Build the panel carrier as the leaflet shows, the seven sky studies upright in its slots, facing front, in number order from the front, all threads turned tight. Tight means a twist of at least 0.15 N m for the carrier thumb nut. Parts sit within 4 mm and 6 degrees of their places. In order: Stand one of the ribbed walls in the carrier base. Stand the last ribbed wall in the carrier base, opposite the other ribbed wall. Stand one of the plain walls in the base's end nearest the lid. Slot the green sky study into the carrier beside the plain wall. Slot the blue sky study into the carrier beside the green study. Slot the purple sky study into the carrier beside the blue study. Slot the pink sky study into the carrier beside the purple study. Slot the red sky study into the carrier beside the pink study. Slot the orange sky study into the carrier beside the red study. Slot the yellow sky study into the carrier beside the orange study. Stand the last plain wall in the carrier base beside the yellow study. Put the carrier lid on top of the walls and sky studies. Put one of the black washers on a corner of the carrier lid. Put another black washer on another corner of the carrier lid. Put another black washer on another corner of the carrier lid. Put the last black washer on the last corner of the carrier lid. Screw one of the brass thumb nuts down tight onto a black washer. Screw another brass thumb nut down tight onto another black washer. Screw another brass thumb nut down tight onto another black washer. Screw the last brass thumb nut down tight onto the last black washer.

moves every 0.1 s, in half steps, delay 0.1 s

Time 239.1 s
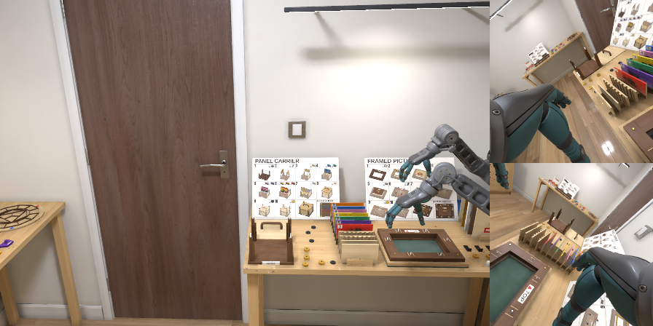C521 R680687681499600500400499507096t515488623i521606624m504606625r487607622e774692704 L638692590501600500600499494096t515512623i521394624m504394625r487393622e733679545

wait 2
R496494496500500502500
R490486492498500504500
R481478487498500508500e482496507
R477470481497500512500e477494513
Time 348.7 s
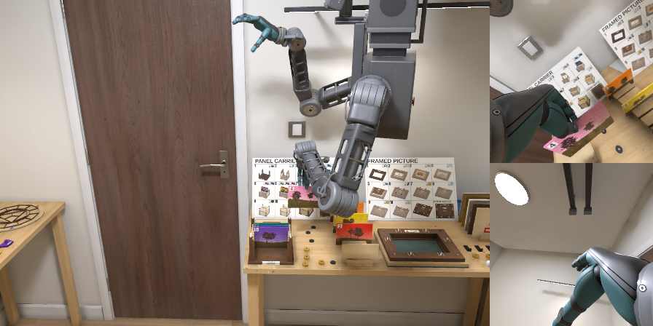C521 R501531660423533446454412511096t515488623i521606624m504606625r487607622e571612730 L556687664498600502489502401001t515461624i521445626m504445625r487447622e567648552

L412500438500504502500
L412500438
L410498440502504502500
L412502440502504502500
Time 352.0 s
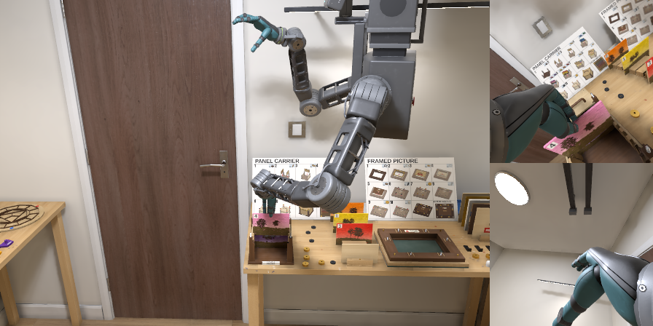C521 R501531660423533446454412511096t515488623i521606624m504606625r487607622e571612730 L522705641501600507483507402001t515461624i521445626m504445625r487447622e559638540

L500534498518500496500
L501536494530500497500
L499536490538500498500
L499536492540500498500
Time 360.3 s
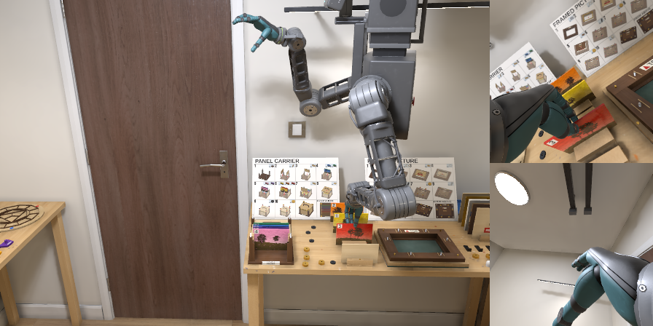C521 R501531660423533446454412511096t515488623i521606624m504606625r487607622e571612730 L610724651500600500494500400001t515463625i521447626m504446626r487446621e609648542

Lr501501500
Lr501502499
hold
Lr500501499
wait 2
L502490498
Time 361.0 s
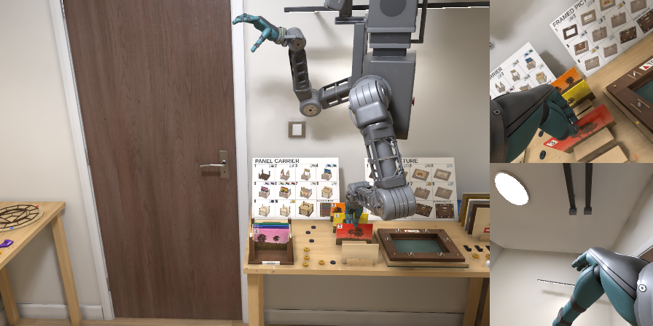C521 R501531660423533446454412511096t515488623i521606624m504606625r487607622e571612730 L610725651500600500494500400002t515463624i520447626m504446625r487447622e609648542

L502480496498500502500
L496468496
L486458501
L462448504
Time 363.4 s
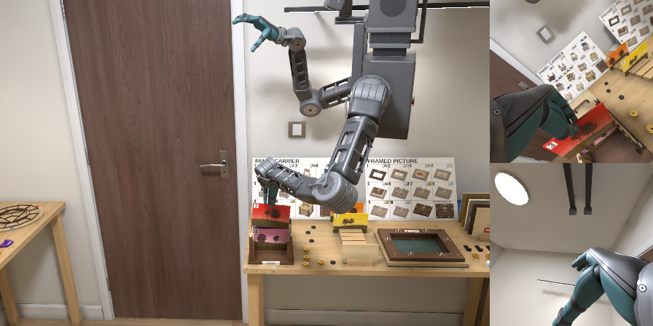C521 R501531660423533446454412511096t515488623i521606624m504606625r487607622e571612730 L523696636496600506484506401002t515463624i520446626m504446625r487448621e563636535

L502520500
hold
L500502500
L500502500
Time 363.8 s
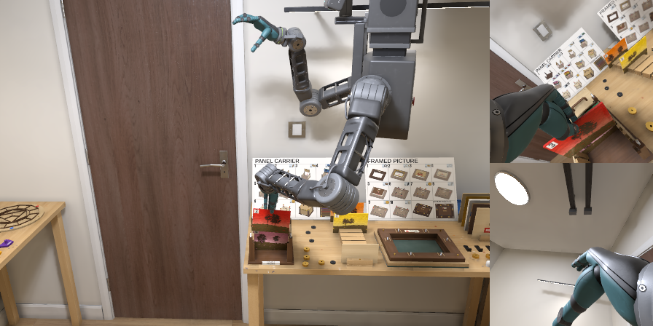C521 R501531660423533446454412511096t515488623i521606624m504606625r487607622e571612730 L523699636495600506484506401002t515463624i520446626m504446625r487448621e564637535

hold
hold
hold
L500506504
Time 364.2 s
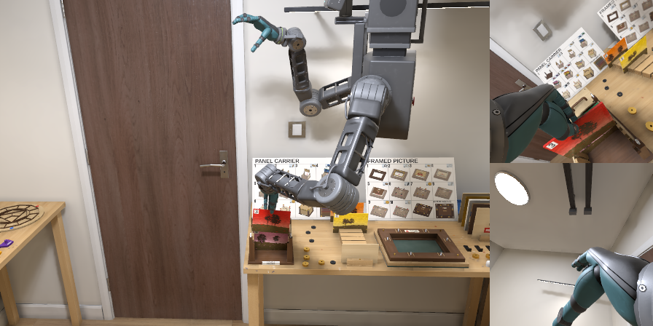C521 R501531660423533446454412511096t515488623i521606624m504606625r487607622e571612730 L523699636495600506484505401002t515463624i520446626m504446625r487448621e564637535

L499512508500498498500
L499514506t499496499
L500512502
L504510500
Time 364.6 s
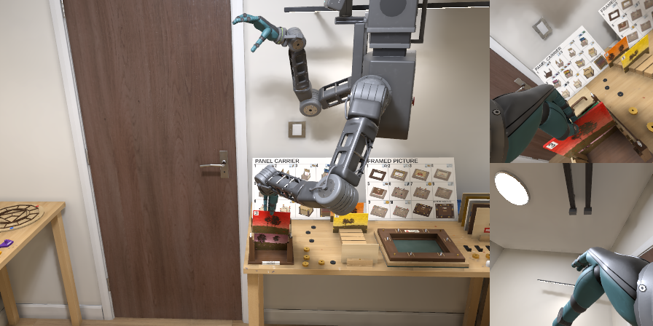C521 R501531660423533446454412511096t515488623i521606624m504606625r487607622e571612730 L523702637496600506485506401002t515462624i520446626m504446625r487448621e564638537

L504506500500500498500
L498506500499500494500
L492508501499500492500
L490512497503500494500
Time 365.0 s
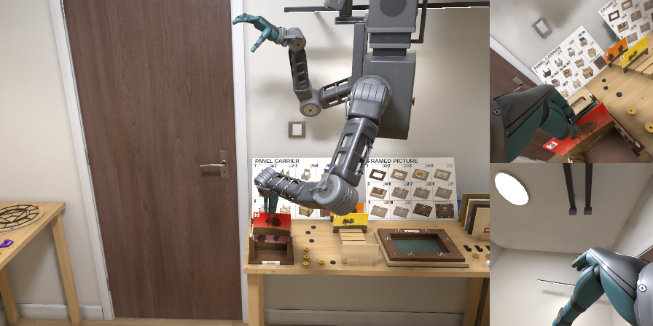C521 R501531660423533446454412511096t515488623i521606624m504606625r487607622e571612730 L523703637499600506485506401002t515462624i520446626m504446625r487448621e564638537

L491514493506500495500
L495510494506500495500
hold
L500500500500498500500
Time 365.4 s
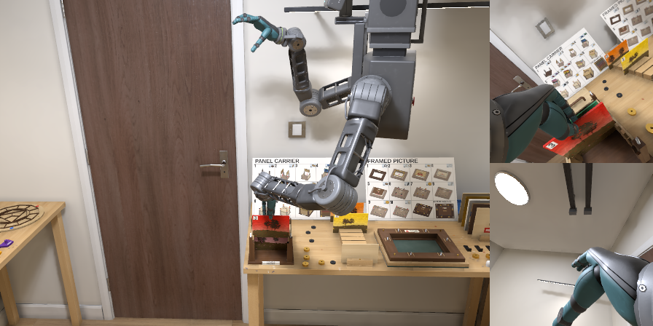C521 R501531660423533446454412511096t515488623i521606624m504606625r487607622e571612730 L522705637503600509485510402002t515462624i520446626m504446625r487448621e564639538

hold
hold
L500514500
L500530498502500500500
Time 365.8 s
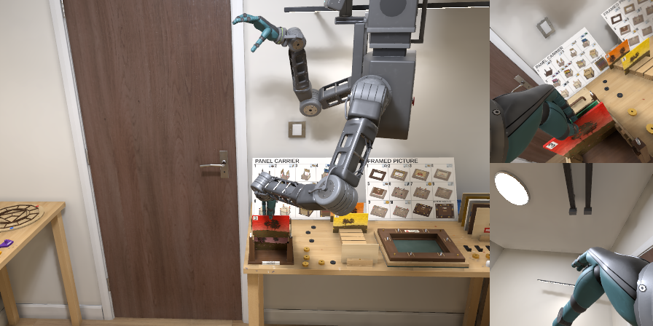C521 R501531660423533446454412511096t515488623i521606624m504606625r487607622e571612730 L522705637502600509486509401002t515462624i520446626m504446625r487448621e564639538

L502538496516500499500
L501536494532500497500
L499536490538500498500
L499534492540500498500
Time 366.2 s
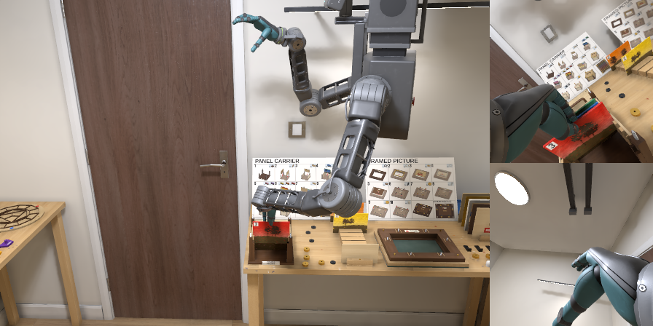C521 R501531660423533446454412511096t515488623i521606624m504606625r487607622e571612730 L522714636504596527487528405002t515462624i520446626m504446625r487447621e569642540

L499534494540500498500
L501532494540500498500t501497499
L499530494540500498500
L499528494540500498500
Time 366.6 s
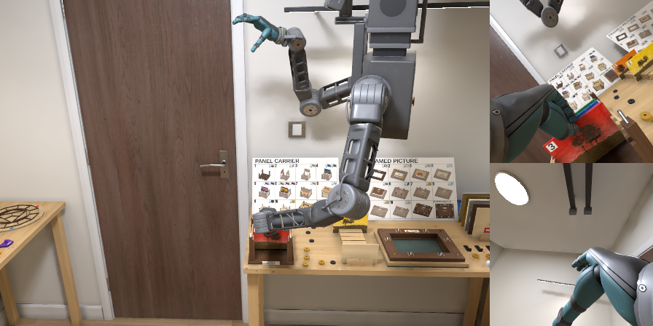C521 R501531660423533446454412511096t515488623i521606624m504606625r487607622e571612730 L522719636505586551487551415002t515463624i521445626m504446626r487447622e575648545

L500526496540500498500
L502522498536500499500
L500512500522500498500
hold
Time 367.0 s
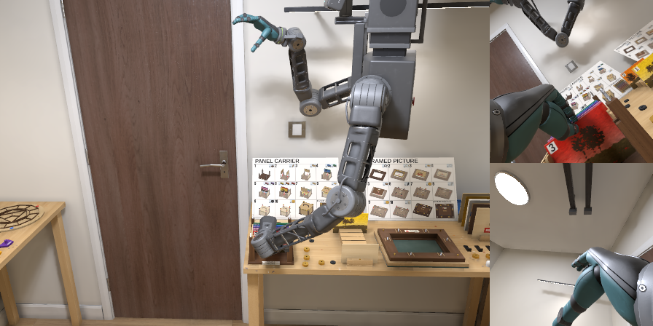C521 R501531660423533446454412511096t515488623i521606624m504606625r487607622e571612730 L521723635506568573489573432003t516462624i521444626m504445626r487448621e576653557

L502506502
hold
L500500500500500500500t499498500m500503499
hold
hold
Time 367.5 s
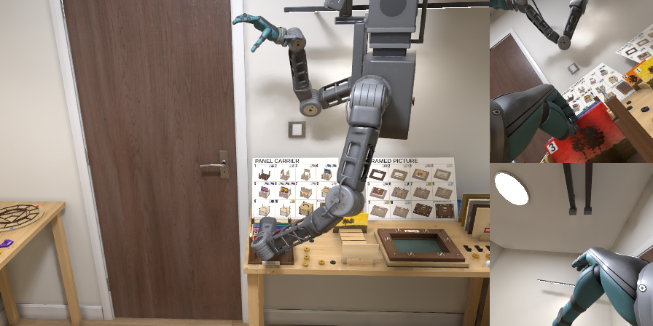C521 R501531660423533446454412511096t515488623i521606624m504606625r487607622e571612730 L521723635506567574489574434003t515462624i521444626m504445626r487448621e575654559

hold
L500500500500500500500
hold
hold
hold
L500500500
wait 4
L500502502t500498499i500502499m500501499
L500506502498502500500t500499500i500501500m500501500
L502508504t500502500i500498500m500498500r500498500
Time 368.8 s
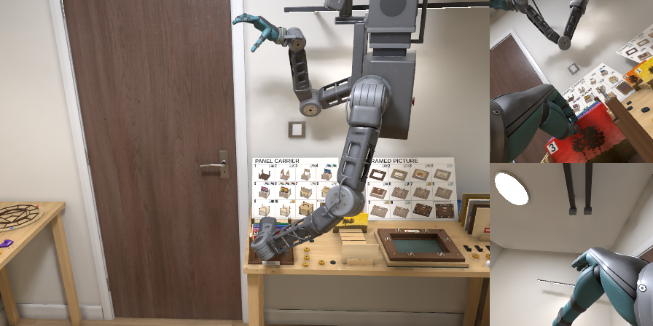C521 R501531660423533446454412511096t515488623i521606624m504606625r487607622e571612730 L521723635506567574489574434003t515463624i521444626m504445626r487448621e576654559

Lt500505500i500496500m500496500r500495500
Lt500507500i500494499m500494499r500491501
Lr500492500
Lt500503500i500498499m500498500
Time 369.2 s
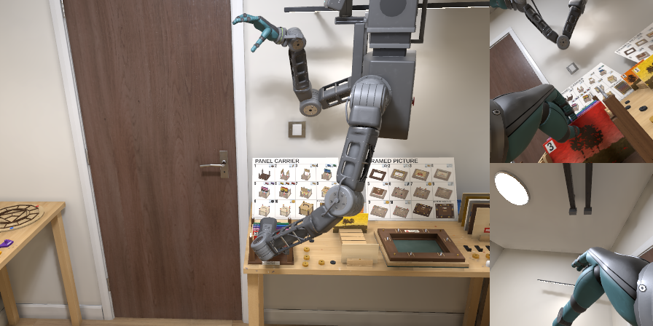C521 R501531660423533446454412511096t515488623i521606624m504606625r487607622e571612730 L522724635506567574489574433013t515468624i521440626m504440625r487441622e575654559

Lt500499500r500499500
Li500501500
L500498500t500498500i500501500
L498492500494500501500
L498480500482500502500
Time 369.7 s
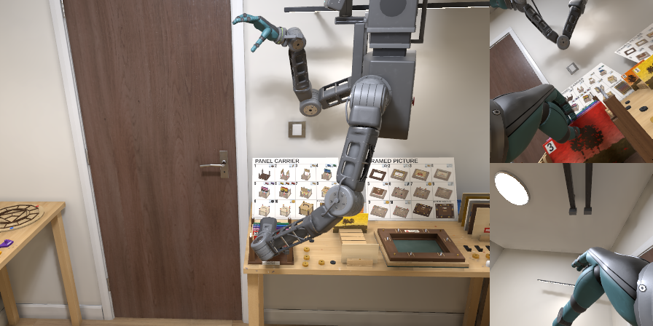C521 R501531660423533446454412511096t515488623i521606624m504606625r487607622e571612730 L522723636506569572488573432014t515468624i521439625m504439626r487439622e575654558

L500468502470500503500
L503462506464500503500
L507460511464498501500
L518466518464498501500
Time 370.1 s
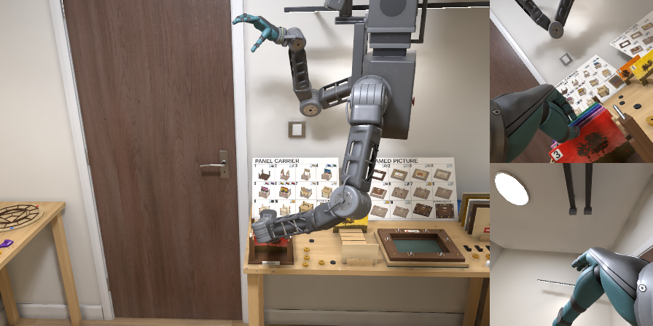C521 R501531660423533446454412511096t515488623i521606624m504606625r487607622e571612730 L522717636505584554488554417013t515467624i521439625m504439626r487439622e577649546

L531474527462500504500
L541480534462500504500
L546482538462498504500
L546484538464498503500
